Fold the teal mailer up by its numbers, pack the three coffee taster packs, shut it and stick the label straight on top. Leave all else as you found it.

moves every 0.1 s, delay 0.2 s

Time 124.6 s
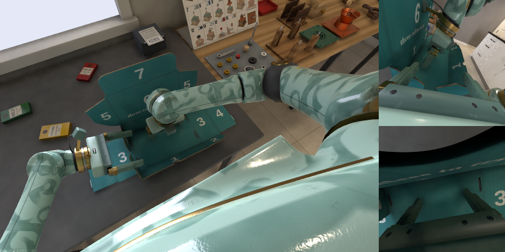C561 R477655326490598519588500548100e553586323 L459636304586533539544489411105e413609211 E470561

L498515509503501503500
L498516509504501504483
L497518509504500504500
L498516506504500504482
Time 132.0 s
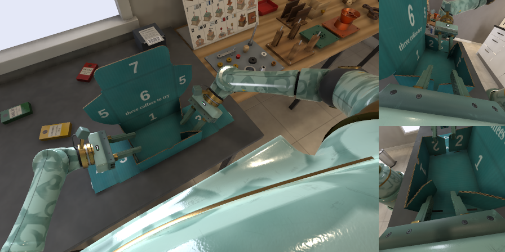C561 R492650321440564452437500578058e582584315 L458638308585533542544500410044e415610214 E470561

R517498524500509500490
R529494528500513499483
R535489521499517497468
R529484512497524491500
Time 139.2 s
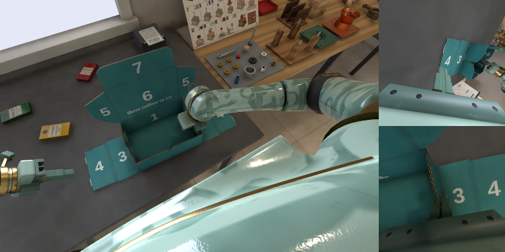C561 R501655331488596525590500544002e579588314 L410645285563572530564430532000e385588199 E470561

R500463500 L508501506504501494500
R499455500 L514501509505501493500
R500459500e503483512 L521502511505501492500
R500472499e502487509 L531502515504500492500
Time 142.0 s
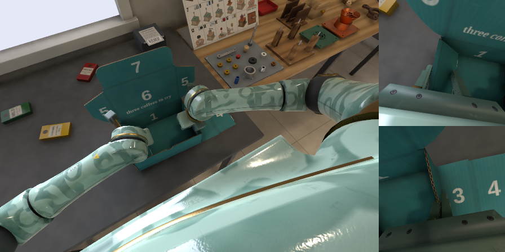C561 R500655332487596525590501544002e578588314 L452646311468583546590511543047e412598241 E470561

L487502495501501505471e491498496
L490500496
hold
hold
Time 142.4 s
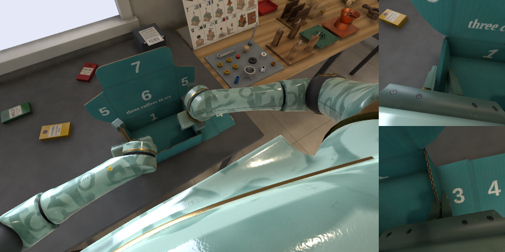C561 R500655332487596525590501544002e578588314 L448647310461577551589518542019e411598240 E470561

hold
L497506500
L497511500499499500497
L496515499
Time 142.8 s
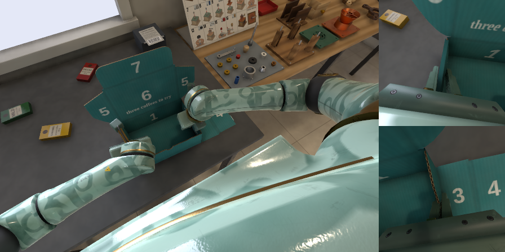C561 R500655332487596525590501544002e578588314 L448647310460577551589518542019e411598240 E470561

L495516498498499501490
L497513499
L499513500497499503504
L499514500
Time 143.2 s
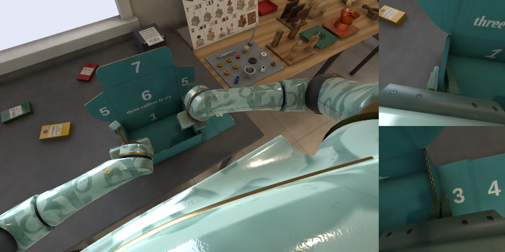C561 R500655332487596525590501544002e578588315 L448649311463577552590515542016e410598240 E470561

L499512500
hold
hold
hold
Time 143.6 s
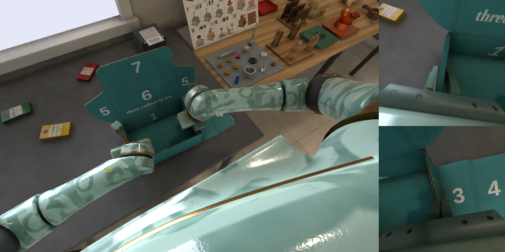C561 R500655332487596525590500544002e578588315 L448651310462578549589517541020e411598240 E470561

R502507500 L500503502503499498500
R502505501 L500498503506499493500
R501503501 L500492503508499491500e486495494
R501501502500501499500 L500490503507499491497e485493495
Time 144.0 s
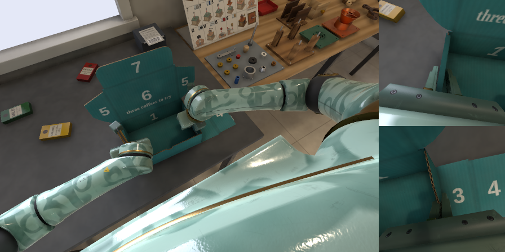C561 R500655332487596525590501544002e578588314 L448650310467579551590511542020e409597238 E470561

L501492502504500494500
L501497500501500497489
R499497499
R499490496500500499536
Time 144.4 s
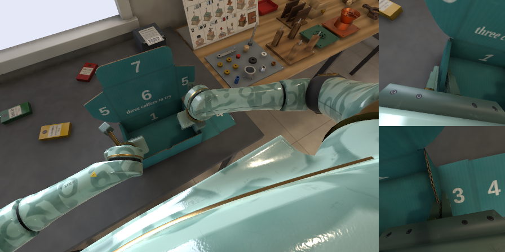C561 R500655332488596525590500543002e578588314 L448647310473578556590500543009e405595237 E470561

R500473491500500500500
R504458488500500501527
R511456492497500504500 L497500498
R518462501492499507496 L493500496
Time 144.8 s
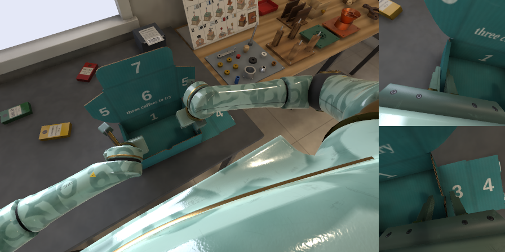C561 R501644329488596525590500543047e580585316 L448647310474578556590500543009e405595236 E470561

R528478512485497512500 L488500494
R536493522480495517479 L484499492
R539507526477495521500 L481500491
R538516525477496523486 L482501491
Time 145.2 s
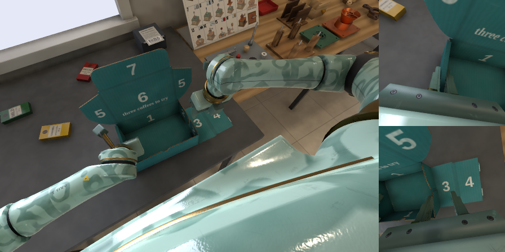C561 R510634331474596509588519544029e592575316 L444647308474578556590500543009e402595234 E470561

R536525523478497523500 L482502491
R533530519480497522490 L484503491e488493492
R519520511487498516500 L489503494
R506507504
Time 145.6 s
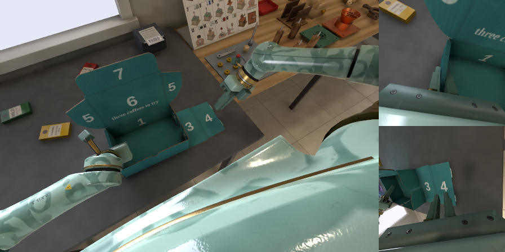C561 R527644342441576473569564533000e603569310 L436647304474578556590500543009e394592228 E470561

hold
hold
hold
hold
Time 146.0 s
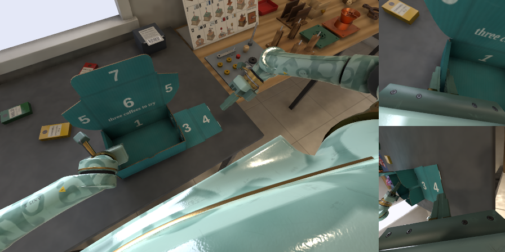C561 R529646343437572470565570531000e602571309 L435647304474578556590499543009e394591228 E470561

R496500498498500503500 L499482500
R491501496497500506500 L500463500
R484502492496500508500 L501455500e494490505
R478503489496500509500 L501459500e495490507
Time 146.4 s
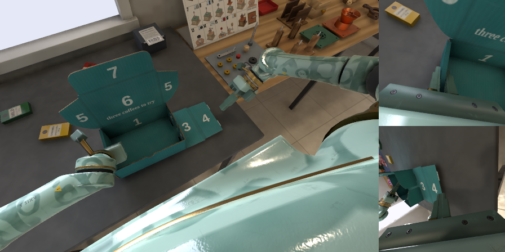C561 R527646342434568468562573529000e601573309 L435639304474579556590500543009e393590228 E470561

R469503485496500508500 L501472500
R463502482496501507500 L500488501
R466500483498500505500 L500509501
R475498487499500503500 L500527500
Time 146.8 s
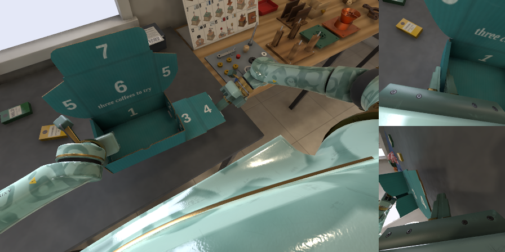C561 R514648337426558465552582524000e596580308 L435628304473579556590500543009e391587230 E470561

R483497491499500503500 L501538499e505508496
R487495493499500503500 L501541499e506508497
R486489493499500503500 L500534499e506507498
R483481492498500503500 L499522499e505504500
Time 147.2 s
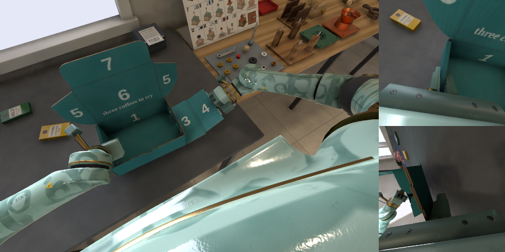C561 R506646332424554464548584523000e594583308 L435642304474578556590499543009e393590228 E470561

R480473490499500501500 L499512499
R479469489501500499521 L499507498
R476476489502500496500
R474489488503500493532
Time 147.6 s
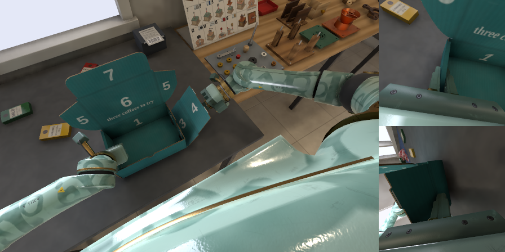C561 R498638329423552463547585522000e594582309 L435647305475578557590497543009e393591228 E470561

R475500488506500488500
R478507490509500482506
R483510492514501476500
R487511495519502471500
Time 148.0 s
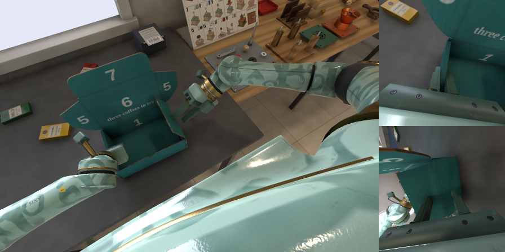C561 R487635324434569469562573529052e588578316 L434647305474578557590498543009e393591228 E470561

R490511498525504471500
R493510502530506475497
R495511506534507482500 L498507498
R496513509535506488500
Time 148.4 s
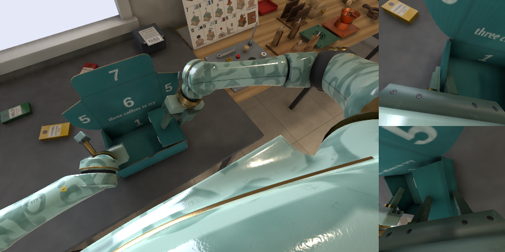C561 R483639322464593494583535542052e577577323 L435647305473578556590499543009e394591228 E470561

R499515509532504491500
R501516509529502492497
R503516508525500492500
R505515508520499493500
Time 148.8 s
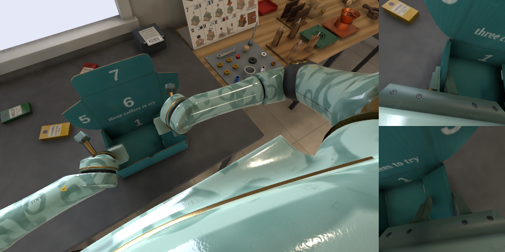C561 R482645326482587546590495543047e561587320 L435647305473578556590500543009e394591228 E470561

R510509508512499495500
R513502507504500497471
R509499505e506495504
hold
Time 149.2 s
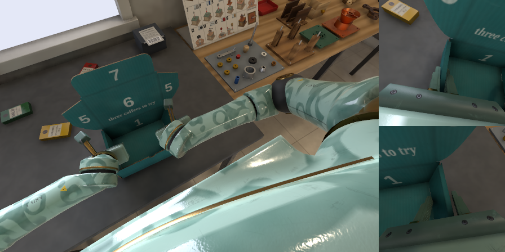C561 R485649328486577562589482542035e559591317 L435647305474578557590499543009e394591228 E470561

hold
R502502502
R502506502
R502511503500501498497
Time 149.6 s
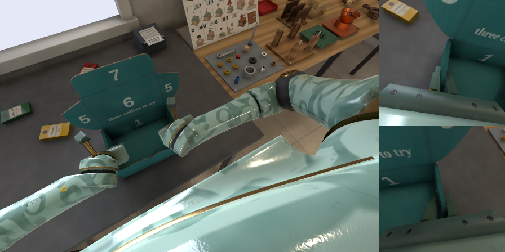C561 R486648329486577562589482543020e561590318 L435647305474578557590499543009e394591228 E470561

R503515503500501498500
R505516503500501498490
R503515502
R501514501501502496503
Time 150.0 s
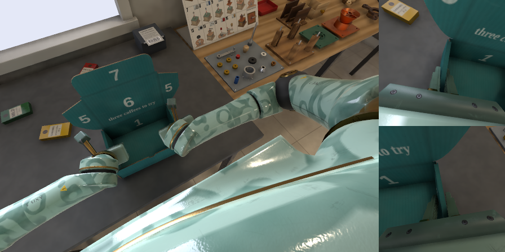C561 R486650329484577561589483543017e561590319 L434647305473578556590500543009e394591229 E470561

R501515501
R501516501
hold
hold
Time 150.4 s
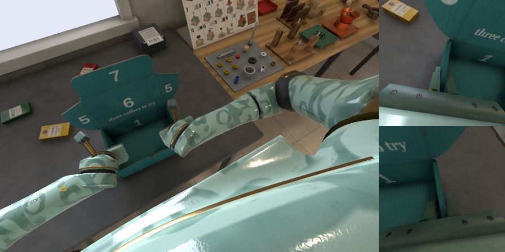C561 R486651329485578560588483544020e561590318 L434647305473578556590500543009e394591228 E470561

hold
R500505502
R500501502
R499499502
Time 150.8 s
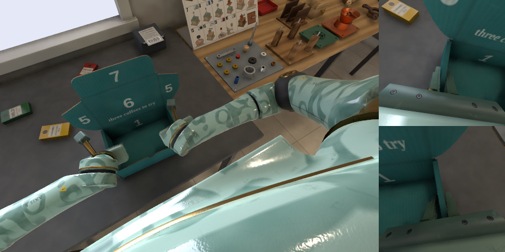C561 R486652329486579560588482544020e560590318 L434647305473578556590500543009e394591228 E470561

R499498502503501500512
R499498501
R500495500500501500512
R501478494494501502500e506492506 L499504499
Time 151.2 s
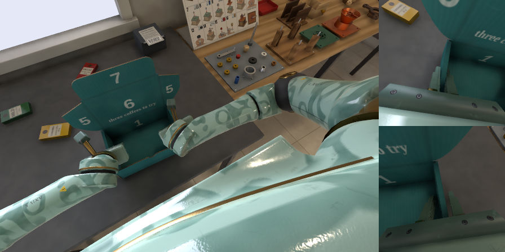C561 R486651329487578561588481543032e560590318 L435647305473578557590499543009e394591228 E470561

R502461488488501503500e512485511 L499500499
R503455487486500504500e513481512 L497497499
R504457490486497503505 L493494498
R506465497487491500500 L485492497500499500500
